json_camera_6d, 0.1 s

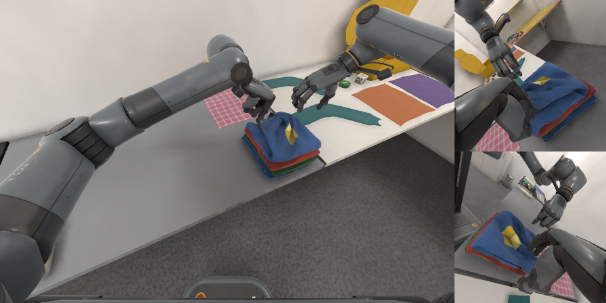R 273 -150 604, -8 60 79, -98 7 -16, 58, tips 17 10 123, 27 84 125, 6 85 124, -16 84 121. L 97 -107 578, -1 64 77, -95 23 -20, 0, tips 24 -44 80, 23 -47 124, 6 -44 75, -13 -40 67. Base. Head 0 50. Camera 1292, 0 -64 -77
{"right": {"position": [0.273, -0.150, 0.604], "rotation": [0.154, 0.795, -0.586, -0.985, 0.075, -0.158], "gripper": 0.058, "thumb": [0.017, 0.010, 0.123], "index": [0.027, 0.084, 0.125], "middle": [0.006, 0.085, 0.124], "ring": [-0.016, 0.084, 0.121]}, "left": {"position": [0.097, -0.107, 0.578], "rotation": [0.303, 0.731, -0.611, -0.953, 0.226, -0.202], "gripper": 0.000, "thumb": [0.024, -0.044, 0.080], "index": [0.023, -0.047, 0.124], "middle": [0.006, -0.044, 0.075], "ring": [-0.013, -0.040, 0.067]}, "base": [0.000, 0.000, 0.000], "head": [0.001, 0.873]}

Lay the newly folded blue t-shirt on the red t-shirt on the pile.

{"right": {"position": [0.283, -0.148, 0.595], "rotation": [0.154, 0.788, -0.597, -0.984, 0.068, -0.164], "gripper": 0.058, "thumb": [0.017, 0.010, 0.123], "index": [0.027, 0.084, 0.125], "middle": [0.006, 0.085, 0.124], "ring": [-0.016, 0.084, 0.121]}, "left": {"position": [0.115, -0.113, 0.582], "rotation": [0.227, 0.740, -0.633, -0.973, 0.149, -0.175], "gripper": 0.000, "thumb": [0.024, -0.045, 0.080], "index": [0.024, -0.046, 0.124], "middle": [0.006, -0.044, 0.076], "ring": [-0.013, -0.040, 0.067]}, "base": [0.000, 0.000, 0.000], "head": [0.001, 0.871]}
